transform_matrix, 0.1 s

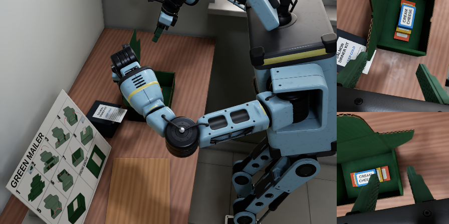R 492 -251 1095, 40 1 -92, -1 -100 -1, 44. L 536 54 1069, -2 -50 -87, -100 3 1, 79. Base. Camera 314 1189 1982, 6 -74 -67, -100 -10 2
right matrix: 0.917 -0.014 0.398 0.492 -0.018 -1.000 0.006 -0.251 0.398 -0.013 -0.917 1.095; gripper: 0.044
left matrix: -0.023 -0.999 -0.023 0.536 -0.866 0.031 -0.499 0.054 0.500 0.008 -0.866 1.069; gripper: 0.079
base: 0.000 0.000 0.000

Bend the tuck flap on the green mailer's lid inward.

right matrix: 0.950 -0.015 0.311 0.508 -0.018 -1.000 0.006 -0.213 0.311 -0.012 -0.950 1.129
left matrix: -0.018 -1.000 -0.023 0.575 -0.863 0.027 -0.504 0.055 0.505 0.011 -0.863 1.069
